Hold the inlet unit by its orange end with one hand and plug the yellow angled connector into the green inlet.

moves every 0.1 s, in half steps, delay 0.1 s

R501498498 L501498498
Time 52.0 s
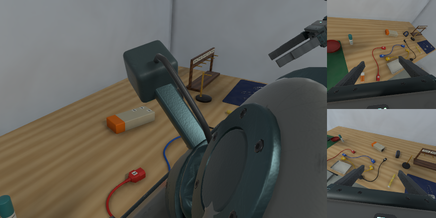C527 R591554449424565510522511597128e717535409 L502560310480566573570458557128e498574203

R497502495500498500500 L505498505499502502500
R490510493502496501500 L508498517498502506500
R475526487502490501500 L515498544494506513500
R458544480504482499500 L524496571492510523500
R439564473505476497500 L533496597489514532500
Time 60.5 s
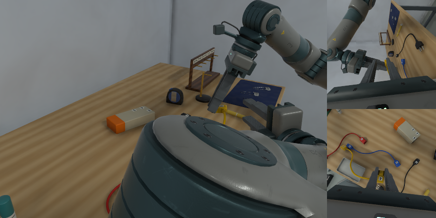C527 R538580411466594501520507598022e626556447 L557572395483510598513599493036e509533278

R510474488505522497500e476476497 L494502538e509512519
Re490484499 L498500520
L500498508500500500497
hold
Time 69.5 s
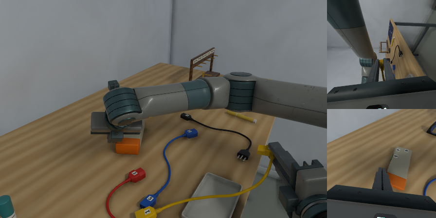C527 R464612415476574563597511523018e556566410 L569587372497502600518598498016e502555268

R567444463516528486540e470418467 Le497500495
R584466453516530486540e474434468
R581490456514526487540e479448471
R564500466511520491530e484464477
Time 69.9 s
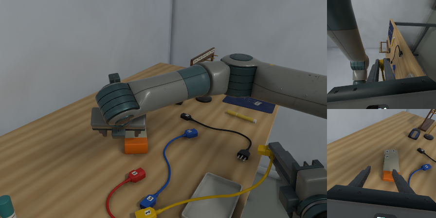C527 R474604409491570571599503509096e553553406 L569587372497502600518598498016e502555268

R539502480e486478482
R520500489e489488487
hold
hold
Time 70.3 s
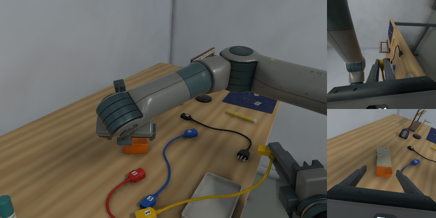C527 R480604406498567574600500503112e551548404 L569587372497502600518598498016e502555268

hold
hold
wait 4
R508500502500496500493
R512502508500490500482e514486516
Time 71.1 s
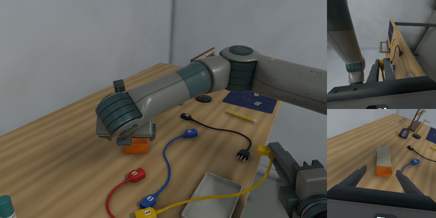C527 R480604406498567574600500503112e551548404 L569587372497502600518598498016e502555268

R518510517500486500500e523480527
R521518522500484500500e529472531
R516530523500486500500e523472523
R509534519500492500496e512476510
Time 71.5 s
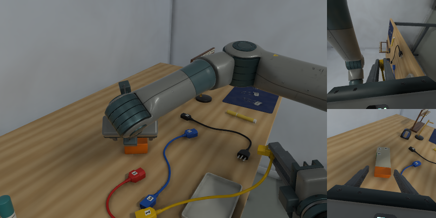C527 R482606408494567574600500509094e554545408 L569587372497502600518598498016e502555268

R503538518
R500536515
R500536515
R501532513
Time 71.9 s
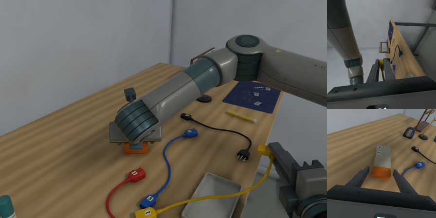C527 R483612412491567574599500512090e556542409 L569587372497502600518598498016e502555268

R501524511
R500516506
R501508502
hold
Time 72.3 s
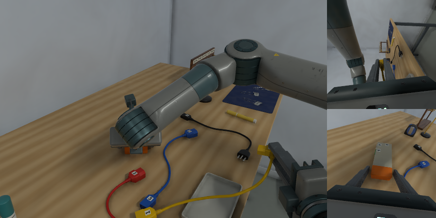C527 R483616414491567574599500512090e556545410 L569587372497502600518598498016e502555268

hold
R501498498500500500460
R501498498500500500460
R501498498500500500460
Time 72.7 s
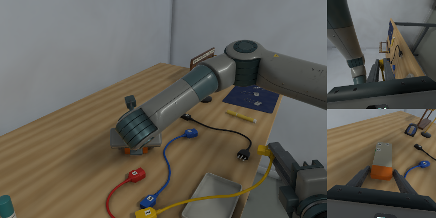C527 R483617414491567574599500512076e556546410 L569587372497502600518598498016e502555268

R501498498500500500490
R501498498500500500490
R501498498500500500490
R502496499
R502488499 L500494506500502500500
R502476499500498500500 L498488516501504498500
R506454502498496499500 L497478534501506496500
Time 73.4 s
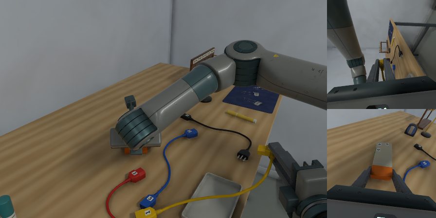C527 R483617414491567574599500512071e556546410 L569587372497502600518598498016e502555268

R511436505496490499500 L494468552502508494500
R524438511490480497500 L488458573502508492500
R534450518485468496500 L483452589502508492500
R542466522483460495500 L479448590500504492500
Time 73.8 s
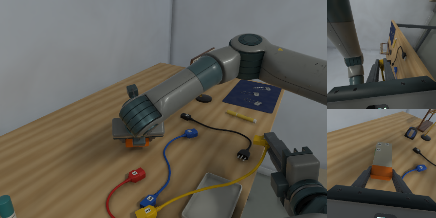C527 R484610415488569571599499517071e560541413 L568583380501501600521598498016e502551268

R543474525481456493500e597476575 L478450579498500491500
R542478520483454493500e602484572 L481458559498498491500
R543478516483454493500e602488566 L487470538498500493500
R542480514485454494500e603496562 L493482519
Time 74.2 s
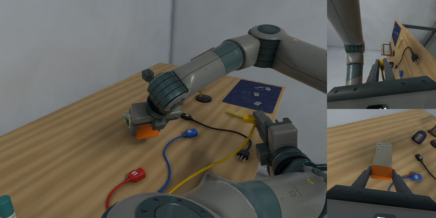C527 R490606419476577559592499539071e575537426 L564576393502502600525597498016e504545272

R542480514485454494500e603500556 L496490507501500498500
R540480513487452494500e599502548
R539480511488452497500
R539480509490452497500
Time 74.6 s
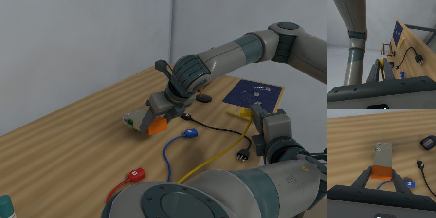C527 R496604422465583543578501562071e592536436 L563574396502502600527596497016e505544273

R540482507490450497500
R540480505490450497500
R538480504492450498500
R539480503492450498500
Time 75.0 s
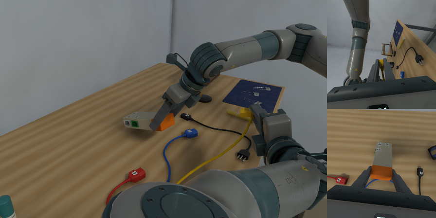C527 R502602423458586529561503579071e608538442 L563574396502502600527596497016e505544273

R539480503494450500500
R539480501494450500500
R541480501496450501500
R542480499496450501500
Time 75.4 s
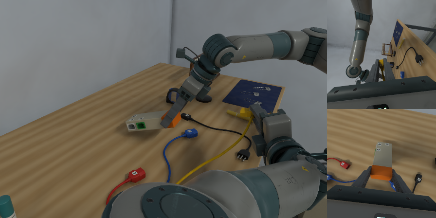C527 R508599424453588510534507594071e620540445 L563574396502502600527596497016e505544273

R542478499495450503500
R542480497493450502500e555508505
R542478497493450502500
R544478498495450505500
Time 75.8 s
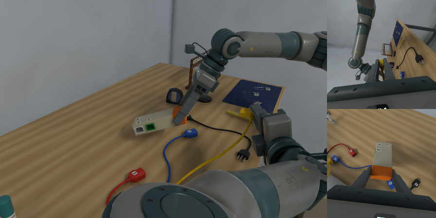C527 R515597424453588494507510599071e630543446 L563574396502502600527596497016e505544273

R547476496495450505500
R549476497494450507500
R551474496493450504500
R551474496492450506500
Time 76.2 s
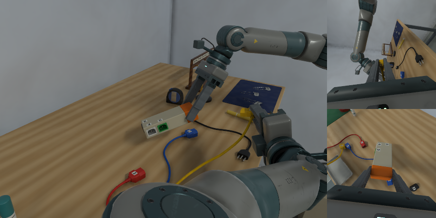C527 R522594424456587478479514597071e636544447 L563574396502502600527596497016e505544273

R553472496490450506500
R557470497490450506500
R559466498488450507500
R565464499488452507500
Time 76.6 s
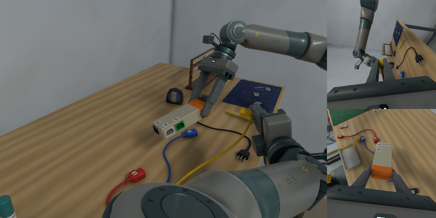C527 R529591424461585464456517588071e640546447 L563574396502502600527596498016e505544272

R569462499485452508500
R575458500483452508500
R577456499481454507500
R579458493484462506500
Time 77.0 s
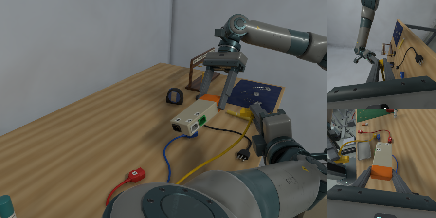C527 R541585424471579446431522569071e642547447 L563574396502502600527596497016e505544272

R577462486486470504500
R564470480
R545478481495490503500
R525488486
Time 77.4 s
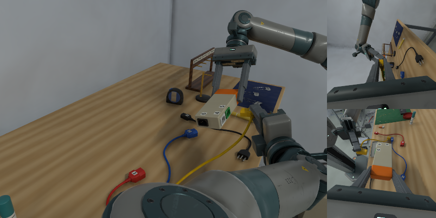C527 R551580424480575437419524554071e646548447 L563574396502502600527596497016e505544272

R511492491
hold
hold
hold
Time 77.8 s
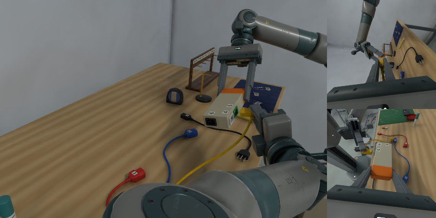C527 R555578422481574435418524551071e648549446 L563574396502502600527596497016e505544272

R503496497498500501500
hold
hold
hold
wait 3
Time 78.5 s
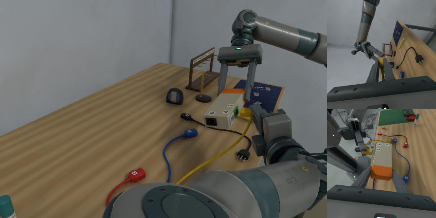C527 R555578422481573435418524551071e649549446 L563574396502502600527596497016e505544272

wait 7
L496500499502502501500
L492502500502504501500
L489504503
L489504503
L491502504
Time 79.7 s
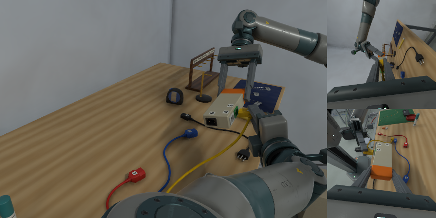C527 R555578422481573435418524551071e649549446 L562574397504501600527596498016e504546271

L493500502
L493500502
L493500502
R503494497498498501500 L491500502
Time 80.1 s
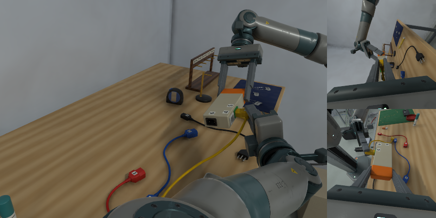C527 R555578422481573435418524551071e649549446 L560575398504501600527596498016e504546271

R504494495498496501500 L491500504500498500500
R504494495496494501500 L489500503
R506494493 L489502503
L488502505
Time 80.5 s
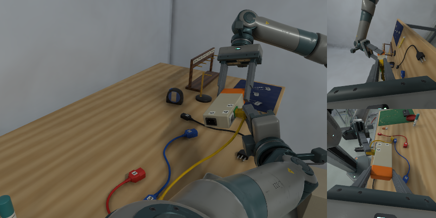C527 R555578422481573435417524551071e649549446 L559575398504501600527596498016e503547271

R508492492496492501500 L486502504
hold
hold
hold
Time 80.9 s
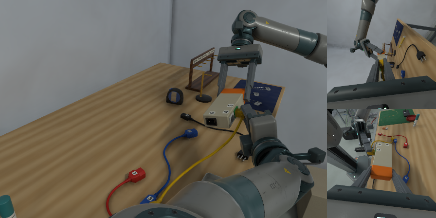C527 R555578422481573435417524551071e649549446 L558576399504501600527596498016e503548270

R508492492496490501500 L489500501498496499500
R509492490494486500500 L487500503498494499500
R511492489494482500500 L484502504
R514492487492478500500 L482502505
R516492488 L479504507498494499500
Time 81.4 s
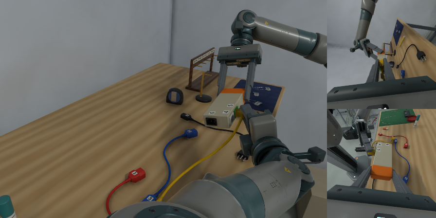C527 R555578422482573434416524550071e648549447 L558576399503501600528596498016e503547270

R516492488492480500500 L477504508
R516492486492480500500 L477504508
R516492486492478500500 L477504508
L479502509
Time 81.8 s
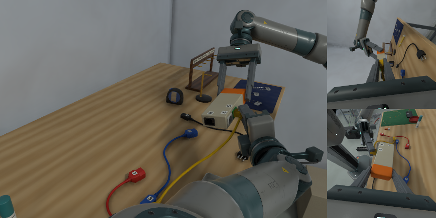C527 R556578422483572433415524547074e647549447 L557576399503501600528596498016e503548270

hold
hold
hold
L485500508501498502500
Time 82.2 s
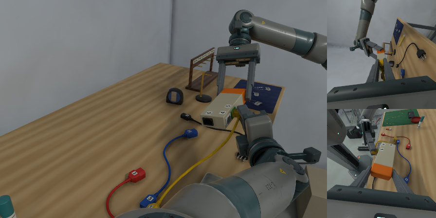C527 R556578422485572432414524545075e646548447 L556576399503501600528596498016e503548270

L484500506503504503500
L484500506505510504500
L484500504504512501500
L486502506504508501500
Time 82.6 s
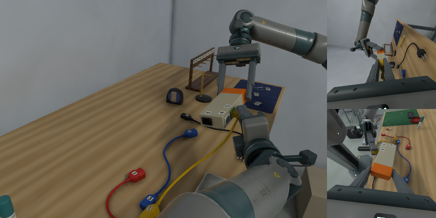C527 R556578422485572432414524545076e647549447 L555576399507500600527596498016e502550268

hold
L487500509500496500500
R511496482494486498500 L489500509498492501500
hold
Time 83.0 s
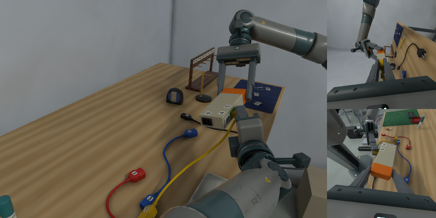C527 R556578422485572432414524544076e647549447 L555577399511498599527596499016e501554265

L490500507498492501500
hold
hold
R511494484
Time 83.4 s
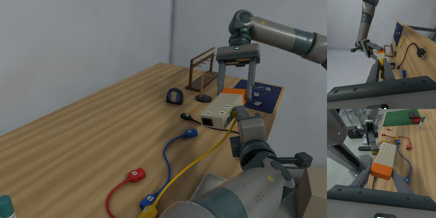C527 R556578422486572432413524544076e646548447 L555577399509499600526596499016e501552266

Re485488500
hold
hold
hold
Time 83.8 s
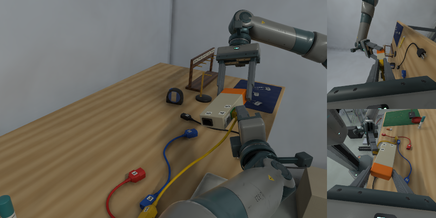C527 R556578422486572432413524544076e646548447 L555577399509499600526596499016e501552266

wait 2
R508496486496492499500 L489500503
R506496487496498499500 L490500499498498499500
R503498490499504498500 L495498496
R499498496501508498500 L501498496500500500500
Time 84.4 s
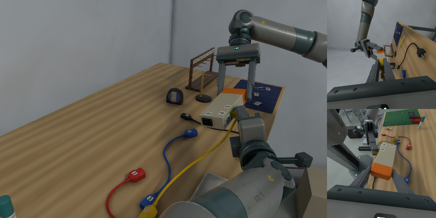C527 R556578422485572432414524544076e647547447 L555577399509499600526596499016e501552266

R496498499501508498500 L507496496499500502500
R496498501501510498500 L509496496
hold
R496498501502508501500 L512496495
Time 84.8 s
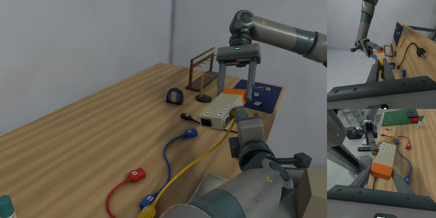C527 R556578421484572432415525546076e647548447 L554577399509499600527596499016e501552266

R498498499
hold
hold
R497498495502508501500 L509494498
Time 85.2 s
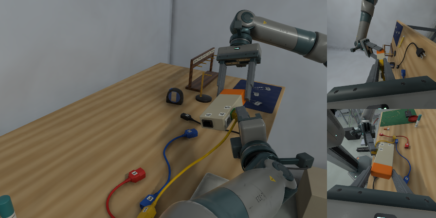C527 R555578422483572433416525548074e648548447 L555577398508499600526596498016e501552266

R495498495504514501500 L511494499
R494498492506520500500 L511494499502506501500
R496498493506520502500 L511494499
R496498493504516501490
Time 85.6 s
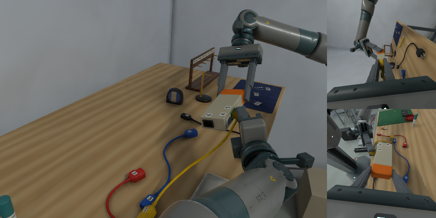C527 R555578422479574436419524554071e649548446 L555577398509499600527596498016e501551266

R495498495502510501490
R497498497502506501490
R497498497 L513494499
hold
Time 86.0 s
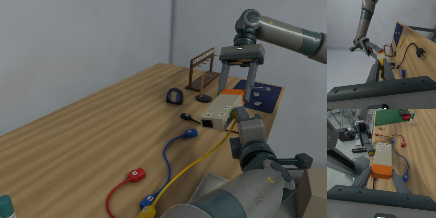C527 R555578421477574437421524557071e651549446 L555577398509499600527596499016e501552265

L513494499499504502500
hold
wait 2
R500498494500500500500 L505496497499502502500
R502496492499496502500 L499498496499502502516
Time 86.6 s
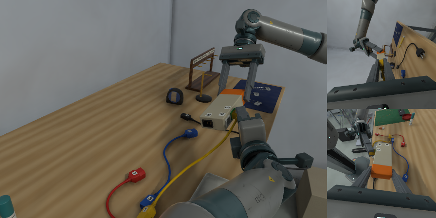C527 R555578421477574437421524557071e651549446 L555577398509499600527596498016e501552266

R503496490
hold
R504494495498498501500 L499498496502500501500
hold
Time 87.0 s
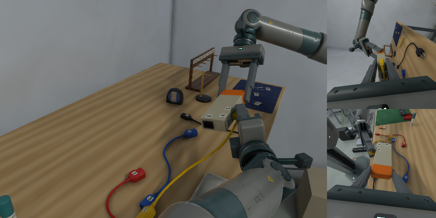C527 R555578421478574437420523555071e651549446 L555577398510500600526596498032e501551265

L507498491
R501496498 L512496487
L522492473
R501494496 L534490462500500500512
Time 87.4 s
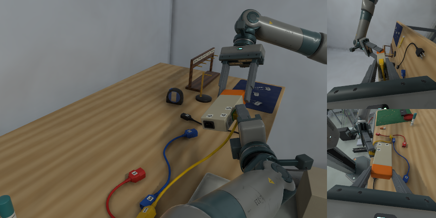C527 R555578421478574436420524555071e651549446 L555577398509499600526596498032e501552265

R499486489 L551496444
R496472478499498502500 L561506432500500500524
R491448458503494503500 L564516427
R486426438505490504500 L557522431500500500504
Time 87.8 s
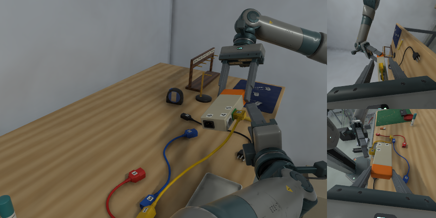C527 R555577420478574436420524555071e650548446 L562576391509499600526596498056e500550264

R479406419507486504500 L544520446
R472394407505486505500 L532516461
R465388403504488507500 L519508476
R459388403503492511500
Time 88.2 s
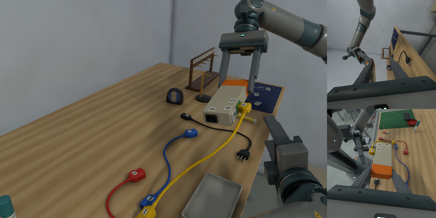C527 R552565409481577439416520551071e644544446 L569580381509499600526596498060e500553264

R452388405504496514500e432442491
R443390407504502516500e435438488 L503498497
R432392410501512519500e440438485
R419394417500522521500e449440483
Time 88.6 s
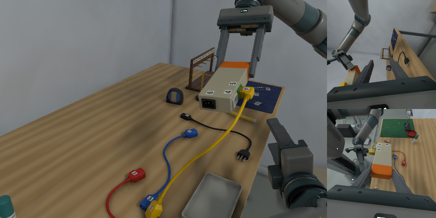C527 R544548395478578441414513549071e633535445 L570581380509499600526596498060e500554264

R412404430495532524500
R410414444493540525500 L502498499
R413432461491544524500
R418446475490546522500
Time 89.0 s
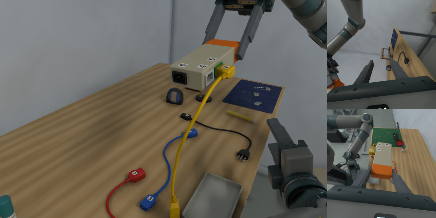C527 R531533383462575446421504561071e626526443 L570581380509499600526596498060e500554264

R424460489488546520500
R430472499486548519500
R437484509485548517500
R441494517485548517500
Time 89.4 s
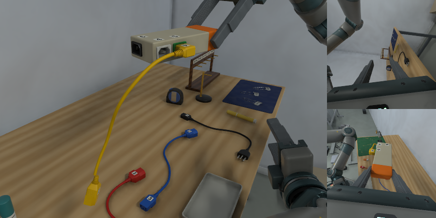C527 R518527380442567455439500579071e624523442 L570581380509499600526596498060e500554264

R445502526483548516500
R448508531483548516500e510504501
R452516536484548514500
R456522539484548512500
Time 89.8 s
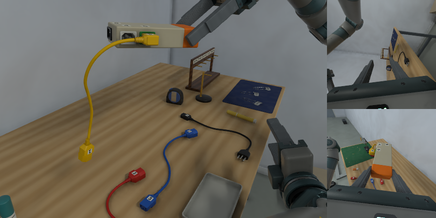C527 R509527383426559468462504593071e626523442 L570581380509499600526596498060e500554264

R459528543484548512500
R460534547485548510500
R461542549485548510500
R463548552485548508500
